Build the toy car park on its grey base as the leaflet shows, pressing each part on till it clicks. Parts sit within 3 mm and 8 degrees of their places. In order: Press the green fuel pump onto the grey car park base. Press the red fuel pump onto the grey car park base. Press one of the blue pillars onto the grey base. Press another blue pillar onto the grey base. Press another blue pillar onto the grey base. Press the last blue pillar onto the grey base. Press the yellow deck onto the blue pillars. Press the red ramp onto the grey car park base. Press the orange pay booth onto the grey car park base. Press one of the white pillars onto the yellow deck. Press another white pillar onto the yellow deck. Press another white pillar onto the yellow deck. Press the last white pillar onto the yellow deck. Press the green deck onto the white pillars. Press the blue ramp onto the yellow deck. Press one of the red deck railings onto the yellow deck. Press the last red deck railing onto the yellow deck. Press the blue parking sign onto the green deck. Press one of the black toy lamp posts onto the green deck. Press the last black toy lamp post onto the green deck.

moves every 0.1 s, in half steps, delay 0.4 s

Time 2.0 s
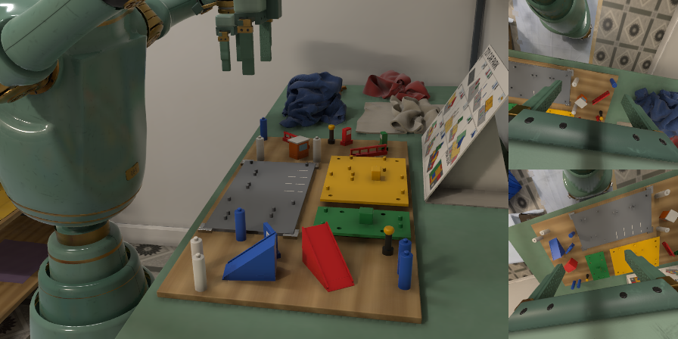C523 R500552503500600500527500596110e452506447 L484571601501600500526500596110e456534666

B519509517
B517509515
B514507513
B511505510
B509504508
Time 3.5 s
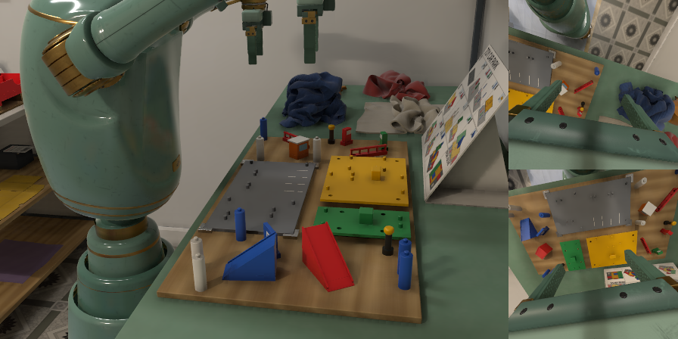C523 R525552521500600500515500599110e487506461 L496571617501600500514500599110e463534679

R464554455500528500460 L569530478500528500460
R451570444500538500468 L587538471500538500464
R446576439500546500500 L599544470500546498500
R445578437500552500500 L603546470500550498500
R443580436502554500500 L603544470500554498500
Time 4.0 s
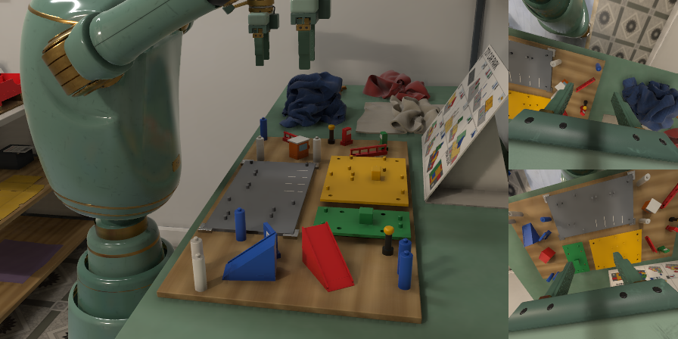C523 R521557518500600500523500597070e486508457 L503574615500600500522500597065e466533678

R443580436502556500500 L606544469498558498500
R443580436500556502500 L606546469498558498500
R445580437500554502500 L606546469499558496500
R444582439500552500500 L606546469501556496500
R444582439500548500500 L606546469501556496500
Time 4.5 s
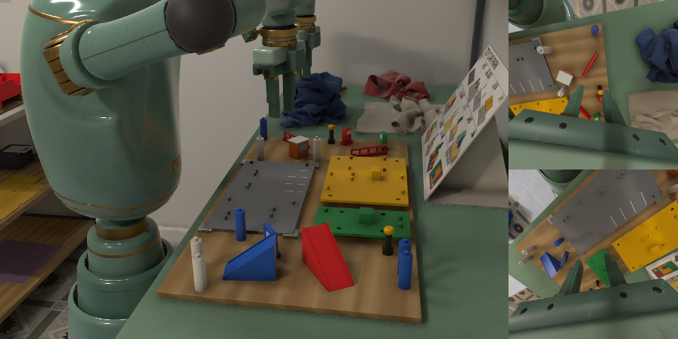C523 R507577501501600501563499577040e479521437 L529585607499600501562500578035e485531667

R451578444500540500500 L604546468500554498500
R458570453500532502500 L601548470500550498500e550534418
R471556470500522502500 L595548473499542496500e544532417
R483542483500512500500 L584546477499534496500
R491524492 L558544484501524496500
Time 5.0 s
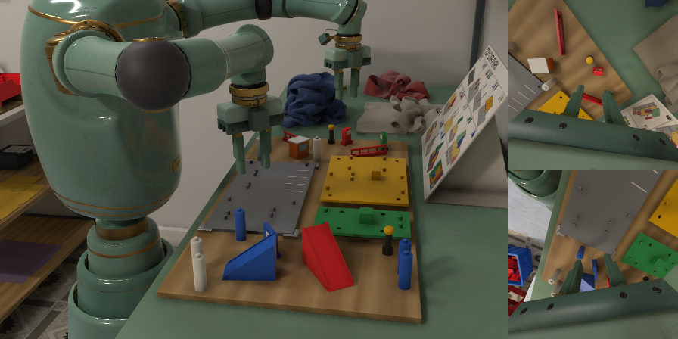C523 R494597486501600500590499543040e465536420 L555595600500600501591500541035e502538651

L532538490501514496500
L515522497
hold
L500502500
R498502500
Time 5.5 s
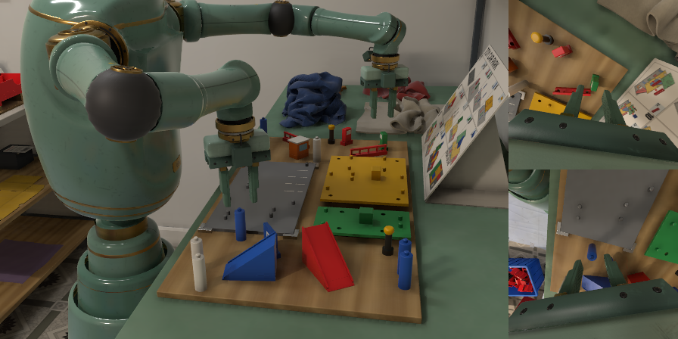C523 R487610478500600500596499527040e456543414 L578608593500600500600500506035e514547629

hold
hold
hold
R500504500
hold
hold
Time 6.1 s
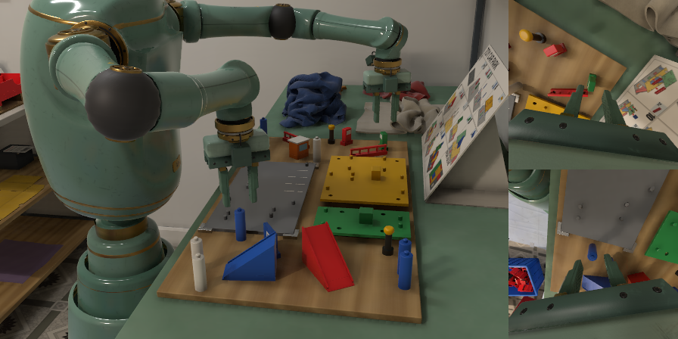C523 R487610479501600500596499527040e456543414 L579610593501600500600499505035e514549627

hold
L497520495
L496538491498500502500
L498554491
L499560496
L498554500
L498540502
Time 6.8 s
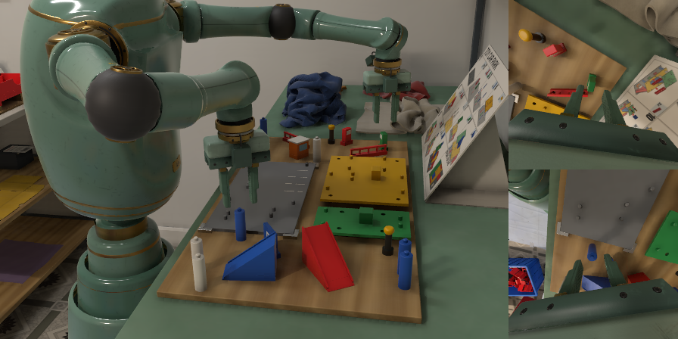C523 R487610479501600500596499527040e456543414 L579611593501600500600499505035e514550627

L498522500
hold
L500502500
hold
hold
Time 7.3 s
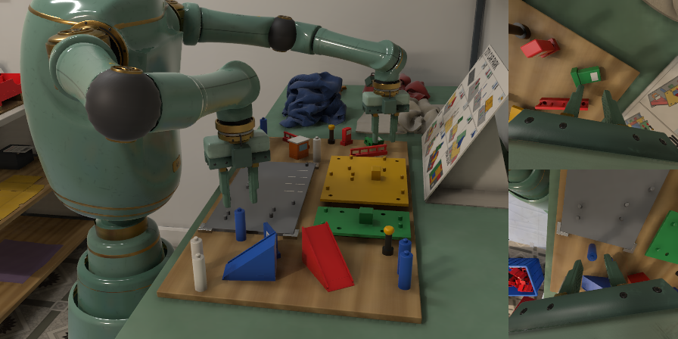C523 R487610478500600500596499527040e456543414 L578624592500600499600500505035e514557624

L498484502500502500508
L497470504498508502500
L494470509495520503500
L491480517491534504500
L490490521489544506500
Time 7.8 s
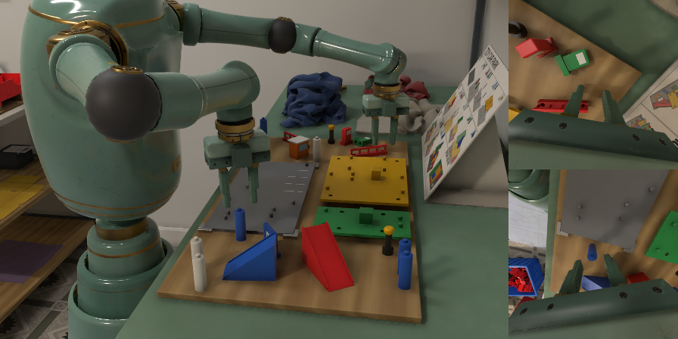C523 R487610479501600500596499527040e456543414 L578625591500600499600500505035e514557623

L488496522487548506500
L488498522487548506500
L487498524487548506500
L487500524486550508500
L487500524487550506500e500500498
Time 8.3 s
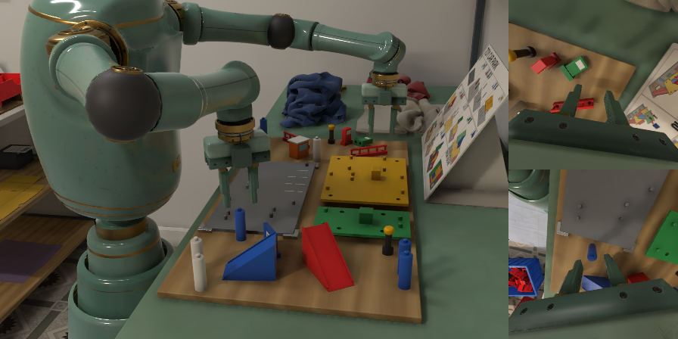C523 R487610478501600500596499527040e456543414 L577619594497600495599502486043e513556628

L486500522487548506500e501498496
L487500524489546506500
L488502520491538504500
L494502513493526503500
L495502507498514502500
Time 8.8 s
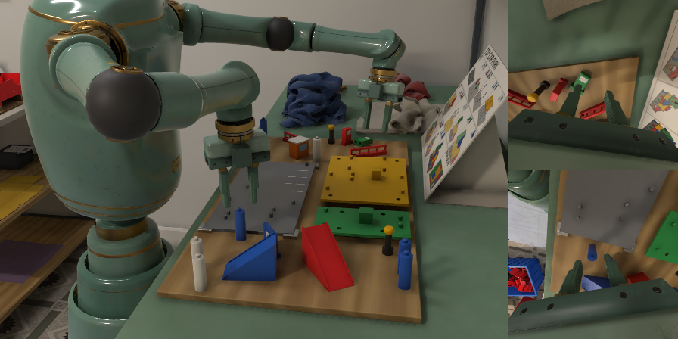C523 R487610479501600500596499527040e456543414 L574619601486598485580502440043e512557630

L498500502
L500500500500500500500
hold
L498502500
hold
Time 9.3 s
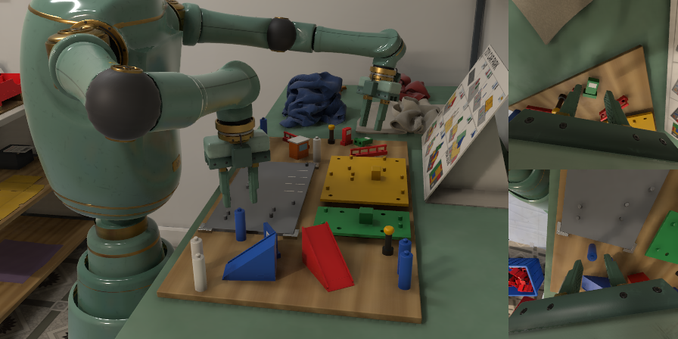C523 R487610479500600500596499527040e456543414 L571619605478596483559499419043e512558628

hold
L496520499
L494538497
L491546496
L491540496
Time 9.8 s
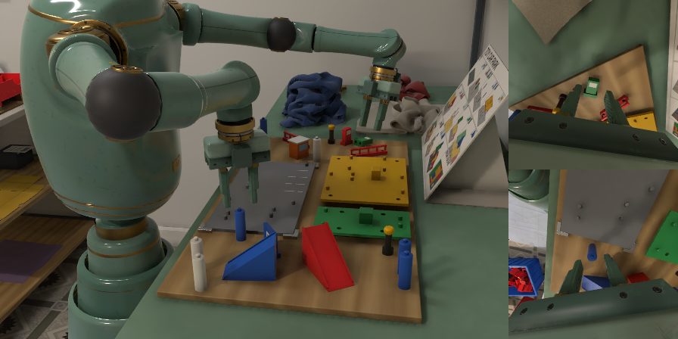C523 R487610479501600500596499527040e456543414 L571618605478596483558499419043e512558628

L494524497
hold
L500502500
hold
L498502500500500500460
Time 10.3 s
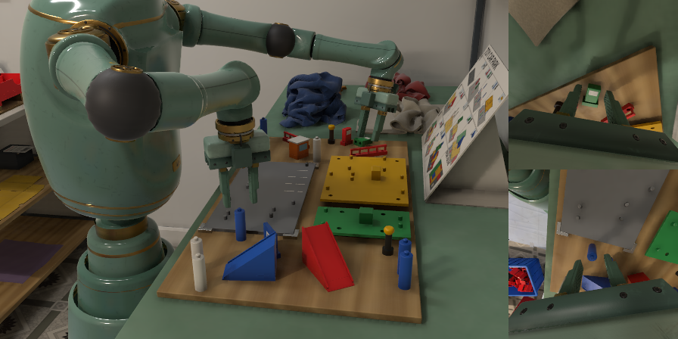C523 R487610479500600500596499527040e456543414 L570627604478596483559499419043e512562627

L498502500500500500460
L500502500500500500460
L500500500
L500496500
L500478500
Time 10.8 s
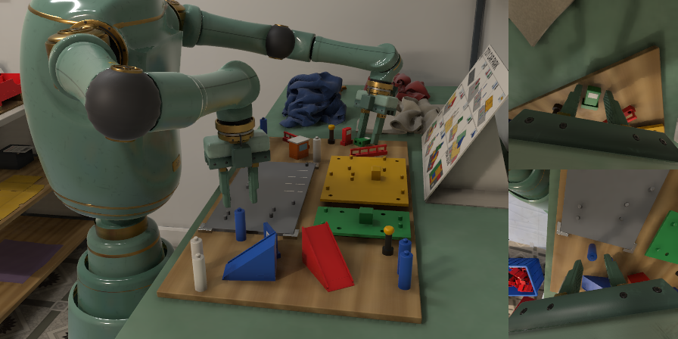C523 R487610479501600500596499527040e456543414 L570628604478596483559499419026e512562627

L500456498
L501438496
L500432492500502498500
L492442486500506492500
L484456477499510484500e484478552
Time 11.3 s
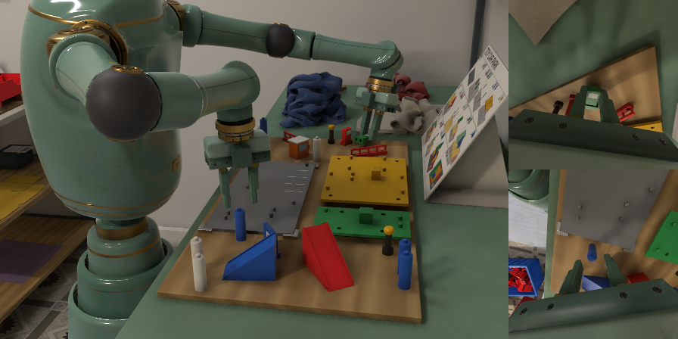C523 R487610479500600500596499527040e456543414 L570624604478596483559499419023e512561628

L474472465499516475500
L466482455496520467500
L456490443496526458500
L449494434497530453500
L448496429495530450500
